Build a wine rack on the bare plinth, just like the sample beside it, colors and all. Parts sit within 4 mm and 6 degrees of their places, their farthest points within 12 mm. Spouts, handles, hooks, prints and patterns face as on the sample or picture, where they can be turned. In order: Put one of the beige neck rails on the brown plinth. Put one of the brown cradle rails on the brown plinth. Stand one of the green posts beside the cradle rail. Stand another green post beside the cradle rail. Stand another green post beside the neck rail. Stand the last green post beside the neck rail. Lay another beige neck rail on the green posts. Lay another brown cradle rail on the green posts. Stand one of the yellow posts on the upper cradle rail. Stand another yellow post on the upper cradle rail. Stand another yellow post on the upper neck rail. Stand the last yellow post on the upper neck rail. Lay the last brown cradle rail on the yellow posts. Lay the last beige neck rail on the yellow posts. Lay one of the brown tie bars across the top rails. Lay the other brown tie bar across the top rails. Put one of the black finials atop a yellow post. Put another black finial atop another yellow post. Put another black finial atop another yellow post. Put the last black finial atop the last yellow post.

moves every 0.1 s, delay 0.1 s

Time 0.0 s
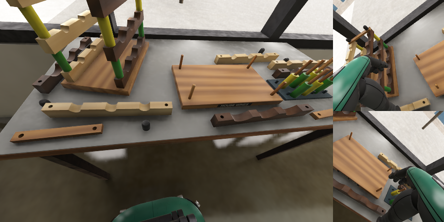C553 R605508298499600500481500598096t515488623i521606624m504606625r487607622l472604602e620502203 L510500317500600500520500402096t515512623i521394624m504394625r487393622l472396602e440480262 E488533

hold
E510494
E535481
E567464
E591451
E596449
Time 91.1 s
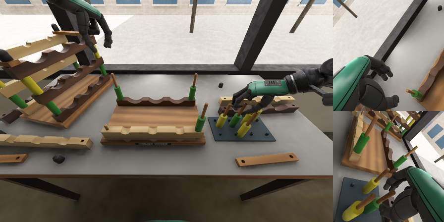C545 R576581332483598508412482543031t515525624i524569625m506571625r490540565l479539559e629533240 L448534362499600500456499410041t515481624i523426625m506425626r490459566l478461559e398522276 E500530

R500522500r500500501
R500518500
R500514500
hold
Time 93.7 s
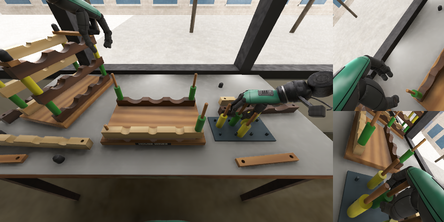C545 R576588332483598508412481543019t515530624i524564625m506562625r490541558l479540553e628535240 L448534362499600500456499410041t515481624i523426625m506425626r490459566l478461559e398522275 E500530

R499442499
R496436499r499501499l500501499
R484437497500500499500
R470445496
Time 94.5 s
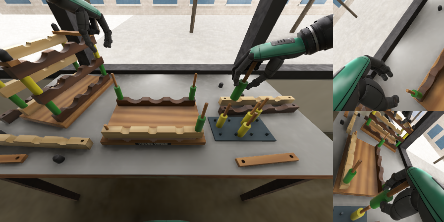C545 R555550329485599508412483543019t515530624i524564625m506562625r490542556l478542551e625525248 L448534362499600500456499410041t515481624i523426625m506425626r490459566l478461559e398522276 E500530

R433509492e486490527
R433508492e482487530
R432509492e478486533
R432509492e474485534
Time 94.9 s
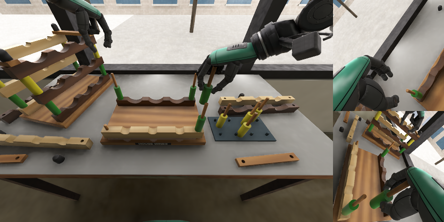C545 R531553326485599507411483543019t515530624i524564625m506562625r490542556l478542551e621521257 L448534362499600500456499410041t515481624i523426625m506425626r490459566l478461559e398522275 E500530

R432509492e469484535
R432509492e462481535
R432509492e457481534
R432509492501499501500e453484532
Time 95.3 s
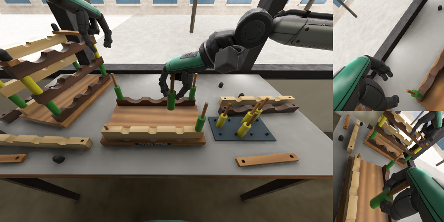C545 R504557323485599507411483543019t515530624i524564625m506562625r490542556l478542551e608514271 L448534362499600500456499410041t515481624i523426625m506425626r490459566l478461559e398522275 E500530

R432508492e447484529
R432509492
R432508492
R434510492t500514496m500493498r500501499e439495518
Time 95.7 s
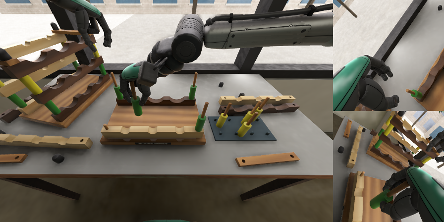C546 R477560320485599507411483542019t515530624i524564625m506562625r490542556l478542551e587507283 L448533362499600500456499410041t515481624i523426625m506425626r490459566l478461559e398521275 E500530

R440511493e445497512
R449511494e451501508
R466512496e466504505
R482510499
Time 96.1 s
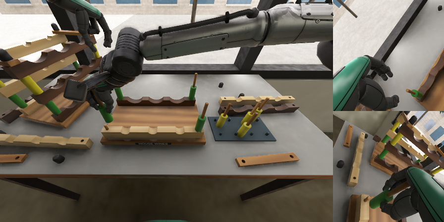C545 R453565317485599507411483542019t515530624i524564625m506563626r490543556l478542551e564506289 L448534362499600500456499410041t515481624i523426625m506425626r490459566l478461559e398522276 E500530

R494506500
R498503500
hold
hold
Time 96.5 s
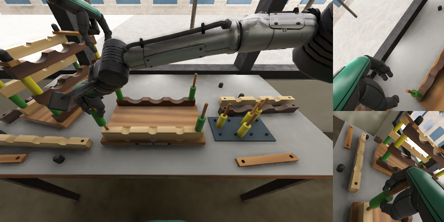C545 R448568316485599508411483542019t515530624i524564625m506563626r490543556l478542551e559508290 L448534362499600500456499410041t515481624i523426625m506425626r490459566l478461559e398522276 E500530

R501502503499500499500
R503505504498500497500
R502507503498500497500
R501507501
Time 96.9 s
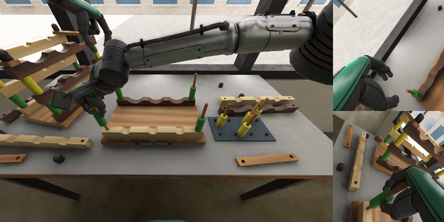C545 R448569318486599507411485542019t515530624i524564625m506563626r490543556l478542551e559509291 L448534362499600500456499410041t515481624i523426625m506425626r490459566l478461559e398522276 E500530

R500507500
R500507500
hold
hold
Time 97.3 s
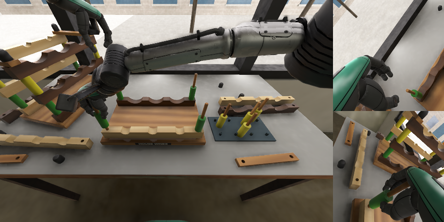C545 R448572318488599506411486543019t515530624i524564625m506563626r490543556l478542551e558510291 L448534362499600500456499410041t515481624i523426625m506425626r490459566l478461559e398522276 E500530

hold
R501501500502500503500
R502500499504500505500e506496499
R502500499504500504500
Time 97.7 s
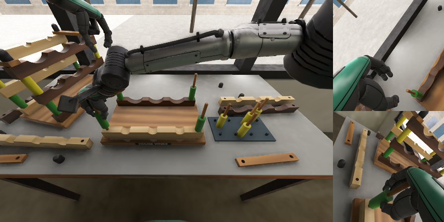C545 R448573318487599507411485542019t515530624i524564625m506563626r490543556l478542551e559510291 L448534362499600500456499410041t515481624i523426625m506425626r490459566l478461559e398522276 E500530

hold
R500504500
R500510500
R501516500499500499500
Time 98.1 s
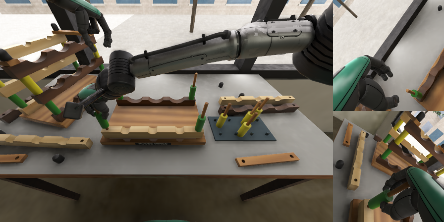C545 R449573318483598510411481542019t515530624i524564625m506563626r490543556l478542551e560509291 L448533362499600500456499410041t515481624i523426625m506425626r490459566l478461559e398522275 E500530

R500519500
R500520501e496506502
R500520500t502514496i498492498
R502520500
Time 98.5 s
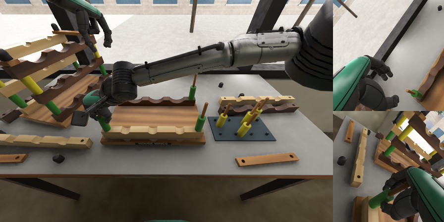C545 R449578318483598509411481542019t514530624i524564625m506562626r490543556l478542551e559512292 L448534362499600500456499410041t515481624i523426625m506425626r490459566l478461559e398522276 E500530

R501524501499500498500i499493499m500492497
R501524502
hold
hold
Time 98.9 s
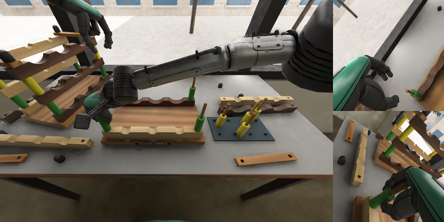C545 R448579319483598511411480541019t514530624i524564626m506562626r490543556l478542551e558512293 L448534362499600500456500410041t515481624i523426625m506425626r490459566l478461559e397522277 E500530

hold
R501512501499500499500t502511497i499495498m500494497
R500502501500500500500t501504499i500498499m500498499
R499501501t500499500i499500500m500499500
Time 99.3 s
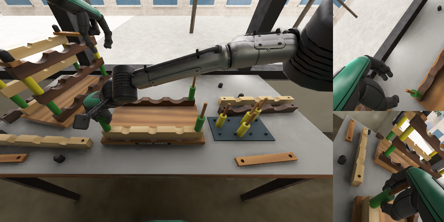C545 R449579318484598511411481541019t514530624i524565626m506563626r490543556l478542551e558512292 L448534362499600500456499410041t515481624i523426625m506425626r490459566l478461559e397522276 E500530

R500500501t500499500i500501500m500501500
R500495500t500499500i500502500m500502500
R500488500t500499500i500503500m500503500e500491498
R500474500t500495500i500506500m500507500r500499501l500499501
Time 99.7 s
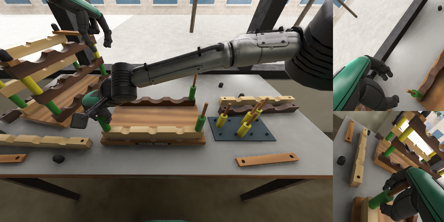C545 R449577317484598511411481541024t514527624i524566626m506565626r490543556l478542551e559511292 L448533362499600500456499410041t515481624i523426625m506425626r490459566l478461559e398522276 E500530

R500462499t501490500i500508500m500510500r500499502l500500503
R499454499t501492500r500498506l500499504
R499456498t501497500r500499504e502484493
R500466498500499500500l501498504
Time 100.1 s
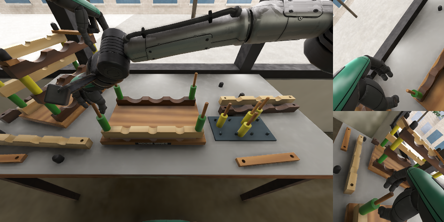C545 R448559317483598511411480541041t515518624i524574626m506575626r490541561l478541555e561504288 L448533362499600500456499410041t515481624i523426625m506425626r490459566l478461559e398521275 E500530

R500479499r500500502
R500491500m500500499l501499503
Rr500500502
Rr500500502l501500502
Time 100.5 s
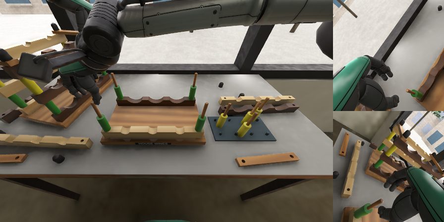C545 R448554317483598511411480541041t515519624i524575626m506575625r490541563l478539558e561502288 L448533362499600500456499410041t515481624i523426625m506425626r490459566l478461559e398522275 E500530

Rr500500502
R500499499t500498500i500501500m500501500r500500502l500500501
R501493500500501500500r500500502
R504487501500502500500i500501500
R517483506499505499500
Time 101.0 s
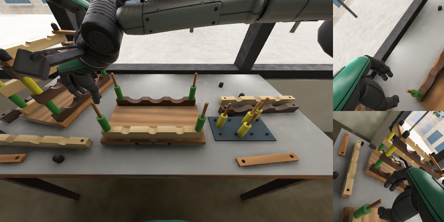C545 R448552317483598511411480541043t515518624i524575626m506576625r490540566l478539560e561502287 L448533362499600500456499410041t515481624i523426625m506425626r490459566l478461559e398522275 E500530

R533485511499508498500e525490492
R550494516499509499500e537492490
R559505519499509499500
R563513520499510498500
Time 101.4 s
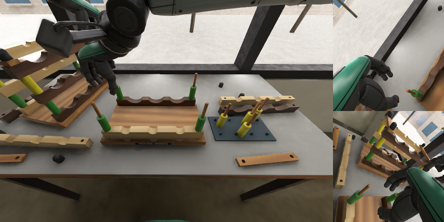C545 R463548322486598512416482551044t515517624i524576626m506576625r490540566l478539560e571499285 L448533362499600500456499410041t515481624i523426625m506425626r490459566l478461559e398522275 E500530

R563516520499511498500e545508487
R562516520498511498500e544508484
R562515520498511498500e539509483
R562516520498512498500e537511482
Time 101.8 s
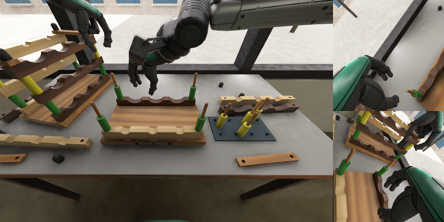C545 R492555331490599511425485565044t515517624i524576626m506576625r490540566l478539560e594503277 L448533362499600500456499410041t515481624i523426625m506425626r490459566l478461559e398522275 E500530

R562517520498512498500e535513481
R562516520498513498500e532512480
R563516520498513498500
R563515519498513498500
